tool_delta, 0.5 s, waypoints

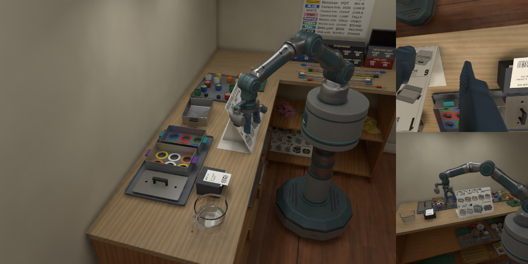R 204 891 1267, 4 100 4, -64 5 -76, 70. Base. Camera 1116, -2 58 82, 100 3 0

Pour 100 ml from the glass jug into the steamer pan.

R501500500 B526623489
